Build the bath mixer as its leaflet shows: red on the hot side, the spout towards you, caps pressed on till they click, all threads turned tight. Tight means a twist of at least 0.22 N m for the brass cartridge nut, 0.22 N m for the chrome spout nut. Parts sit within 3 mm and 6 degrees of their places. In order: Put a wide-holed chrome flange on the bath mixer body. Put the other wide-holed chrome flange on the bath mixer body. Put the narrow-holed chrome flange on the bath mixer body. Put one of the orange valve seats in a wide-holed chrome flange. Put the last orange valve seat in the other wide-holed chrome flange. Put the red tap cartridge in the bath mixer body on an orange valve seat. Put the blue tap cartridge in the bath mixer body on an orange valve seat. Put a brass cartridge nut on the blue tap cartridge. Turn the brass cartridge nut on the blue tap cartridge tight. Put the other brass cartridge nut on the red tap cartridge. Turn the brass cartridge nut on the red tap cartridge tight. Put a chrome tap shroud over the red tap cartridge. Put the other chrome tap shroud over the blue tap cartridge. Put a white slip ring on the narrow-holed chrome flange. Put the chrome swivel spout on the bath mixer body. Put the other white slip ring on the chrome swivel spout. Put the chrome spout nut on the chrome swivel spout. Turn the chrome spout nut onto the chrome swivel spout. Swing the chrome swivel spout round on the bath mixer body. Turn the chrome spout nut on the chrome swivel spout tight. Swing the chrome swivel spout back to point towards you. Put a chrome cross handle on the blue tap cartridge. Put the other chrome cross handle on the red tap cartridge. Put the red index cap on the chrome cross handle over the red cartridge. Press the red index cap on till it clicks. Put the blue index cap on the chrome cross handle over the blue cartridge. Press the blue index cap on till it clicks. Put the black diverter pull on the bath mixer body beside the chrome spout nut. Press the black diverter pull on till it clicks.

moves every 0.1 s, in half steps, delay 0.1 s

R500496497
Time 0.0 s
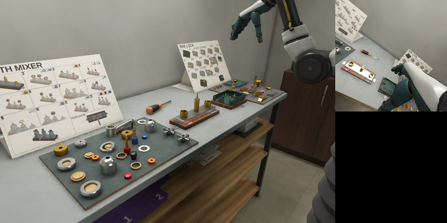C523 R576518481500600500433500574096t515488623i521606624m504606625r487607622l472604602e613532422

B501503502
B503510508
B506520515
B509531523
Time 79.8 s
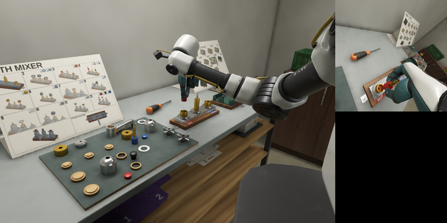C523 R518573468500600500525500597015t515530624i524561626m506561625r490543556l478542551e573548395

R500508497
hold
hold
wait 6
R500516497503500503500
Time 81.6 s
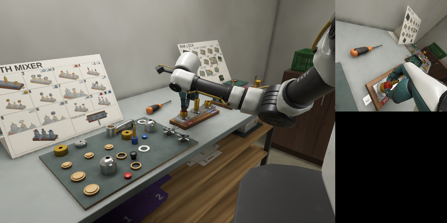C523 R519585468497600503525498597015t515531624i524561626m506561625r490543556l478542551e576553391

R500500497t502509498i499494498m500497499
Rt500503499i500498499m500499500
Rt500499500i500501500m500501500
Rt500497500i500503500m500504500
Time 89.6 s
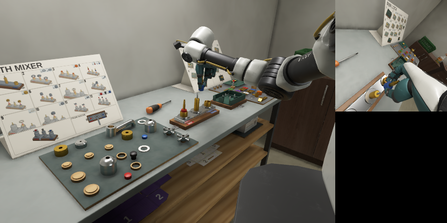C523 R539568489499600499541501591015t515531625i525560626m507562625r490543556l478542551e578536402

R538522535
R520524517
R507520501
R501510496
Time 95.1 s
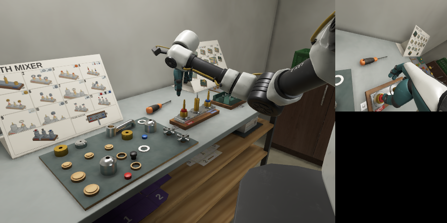C523 R510569471500600500500500600048t515515624i523578625m507579625r490541566l478539559e568547396

R409512435500470500500
R411514437500472500500
R409516435499472501500
R409516435499470501500
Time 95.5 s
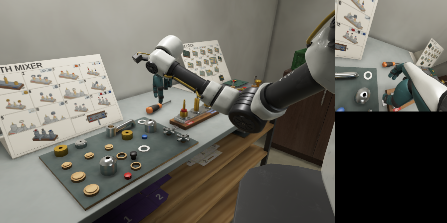C523 R490573458500600500479500598048t515515624i523578625m507579625r490541566l478539559e554555387

R414514437501470501500
R412514435501472501500
R412516435500472500500
R409516435500470500500
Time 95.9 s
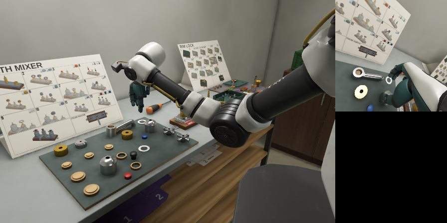C523 R471577445500600500458500591048t515515624i523578625m507579625r490541566l478539559e540560377

R409516435500470500500
R412516435501472501500
R414516437500472503500
R412518435499470501500
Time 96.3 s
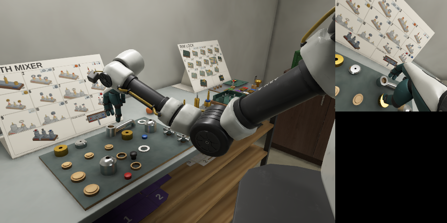C523 R452581432500600500440500580048t515515624i523578625m507579625r490541566l478539559e527559367

R412518435500470500500
R414518437501472501500
R418516441501474501500
R426514446500476500500
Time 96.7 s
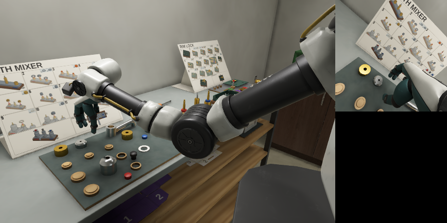C523 R433586419500600500424500565048t515515624i523578625m507579625r490541566l478539559e515554358

R439512453500480500500
R453510465501484501500
R467506473500488503500
R480500483500494503500
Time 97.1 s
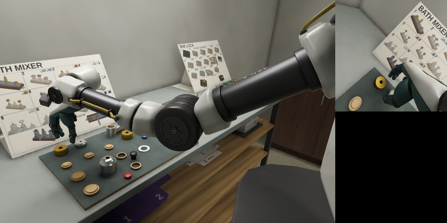C523 R419589409501600500415500552048t515515624i523578625m507579625r490541566l478539559e507547354

R491498489500496500500
hold
R501496499
hold
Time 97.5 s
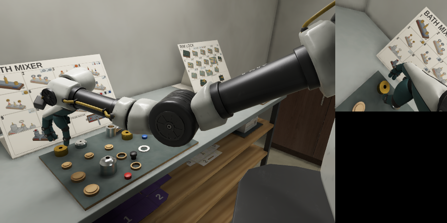C523 R416590407500600500413500549048t515515624i523578625m507579625r490541566l478539559e505544354

hold
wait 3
R501498499
hold
hold
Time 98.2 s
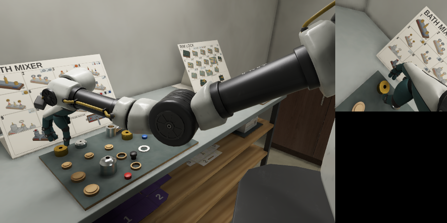C523 R416590407500600500413500549048t515515624i523578625m507579625r490541566l478539559e505544354

hold
R501510496
R503524494
R503532494
R501530496
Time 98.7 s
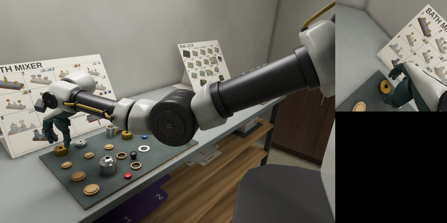C523 R416593407500600500413500549048t515515624i523578625m507579625r490541566l478539559e505545354

R501522496
R503514497
R503506497
hold
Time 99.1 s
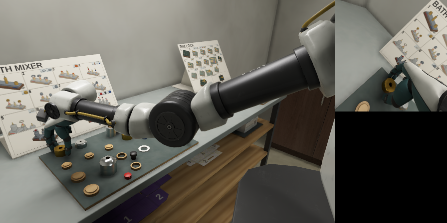C523 R416599407500600500413500549048t515515624i523578625m507579625r490541566l478539559e505545354

hold
Rt500506500i500496500m500495500
hold
Ri500496500m500495500
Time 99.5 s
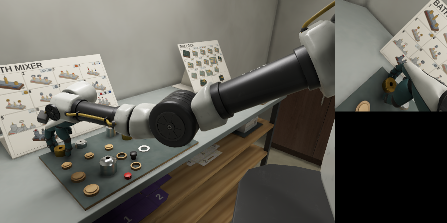C523 R416599407500600500413500549043t515518625i523576625m507576625r490541566l478539559e505545354

Rt500504500i500496500m500495500
Rt500504500i500496500m500495500
Rt499501500i500496500m500498500
Rt500503499i500500501
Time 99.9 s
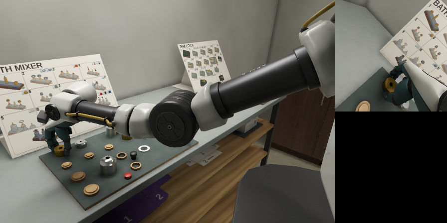C523 R416599407500600500413500549035t516521625i524572625m507571625r490541566l478539559e505545354

Rt500510498i500498500m500496499r500500498l501500499
Rt501517496i499495499m499493498r500500497l501500497
Rt501517496i499492498m499492497
R501492499t501518496i499491498m500490497r500500497
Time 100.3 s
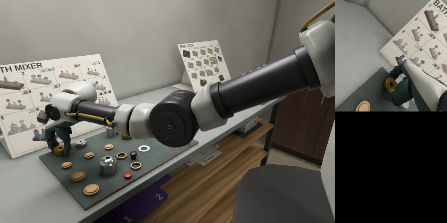C523 R416599407500600500413500549033t515523624i523572626m506571625r490541564l479539557e505545354

R501478499t501517496r500500497l501500498
R501458499l501501498
R503442497r500500497l500501498
R501436496
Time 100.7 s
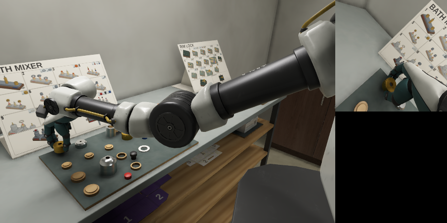C523 R416594407500600500413500549033t515523624i524572625m507571625r490540561l479540555e506545354

R501444496r500500497l500500498
R500462497
R501480499r500501498l500501498
hold
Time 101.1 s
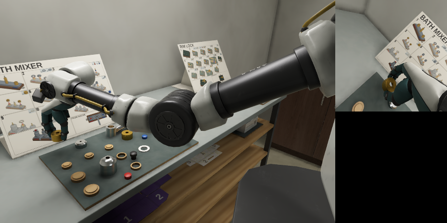C523 R416585407500600500413500549033t515523624i524572625m507571625r490540558l479540553e505544354

hold
Rr499501499l500501499
B500499499
B502495491
Rr500501499 B506488476
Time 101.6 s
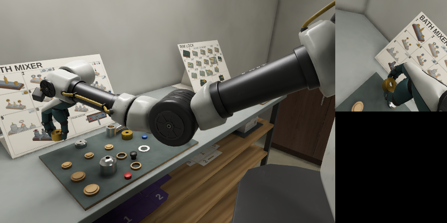C523 R416585407500600500413500549033t515523624i524572625m507571625r490542557l478542551e505544354

B511479459
B514471446
B515466437
B516465435
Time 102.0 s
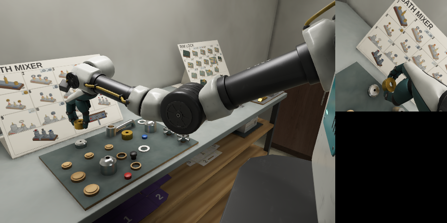C523 R430585431500600501419500559033t515523624i524571625m507571625r490543556l478542551e513544369

B515466438
B513470445
B510477455
B507486471
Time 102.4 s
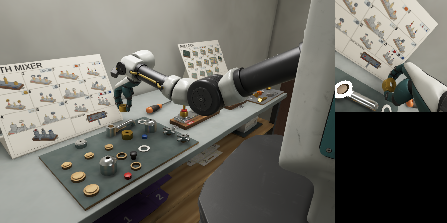C523 R461585470500600500432500573033t515523624i524571625m507571625r490543556l478542551e530545392

hold
hold
hold
hold
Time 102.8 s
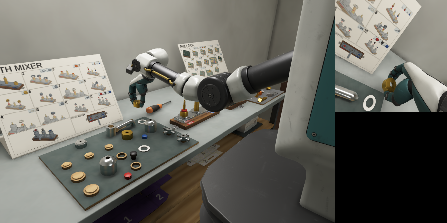C523 R470585477500600500436500576033t515523624i524571625m507571625r490543556l478542551e535545397

hold
hold
hold
hold
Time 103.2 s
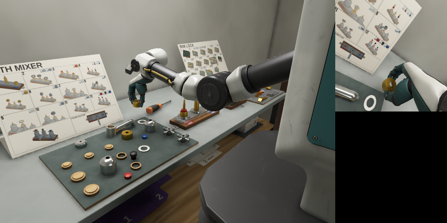C523 R470585478500600500436500576033t515523624i524571625m507571625r490543556l478542551e535544397

R499494493
hold
hold
R511480500500498500500
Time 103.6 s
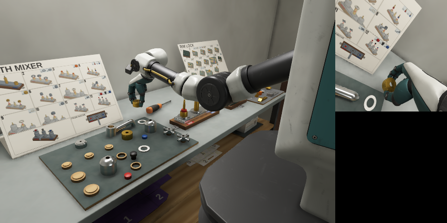C523 R470585477500600500435500576033t515523624i524571625m507571625r490543556l478542551e535544397

R527464504500496500500
R555460513500492500500
R582466520500488500500
R598470524500484500500
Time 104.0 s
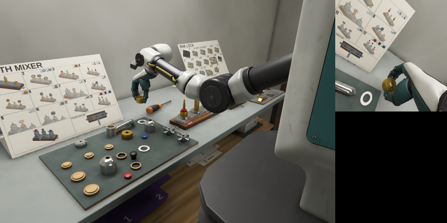C523 R475580479500600500433500574033t515523624i524571625m507571625r490543556l478542551e539547398

R600468524500482500500
R600468524500484500500
R599468522500484500500
R599470522500484500500
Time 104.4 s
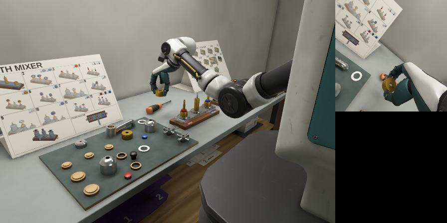C523 R496574484500600500425500566033t515523624i524571625m507571625r490543556l478542551e554552405

R598470524500484500500
R599468525499484499500
R600468524499484499500t502517496i499491498
R599470522500484500500
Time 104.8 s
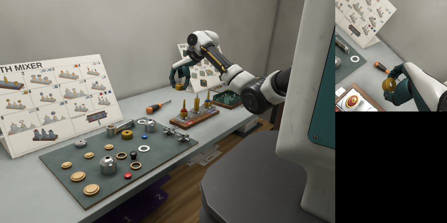C523 R517569490500600500418500557033t515523624i524571625m507571625r490543556l478542551e574551414

R596470522500484500500
R589472521500486500500
R581476518499486501500
R565488514499490501500
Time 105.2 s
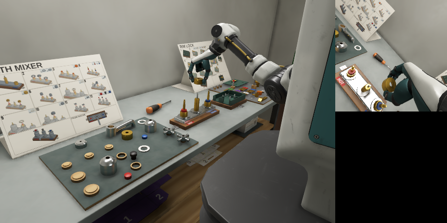C523 R538563495500600500412500547033t516523624i524571625m507571625r490543556l478542551e593545420

R548498511500494500500
R525508503
R510512499
R500510497
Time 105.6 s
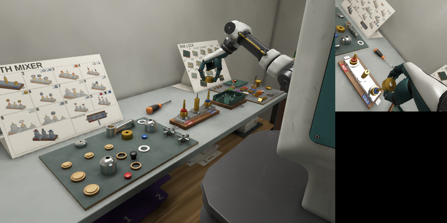C523 R548563498500600500409500542033t516523624i524571625m507571625r490543556l478542551e602540421

hold
hold
hold
hold
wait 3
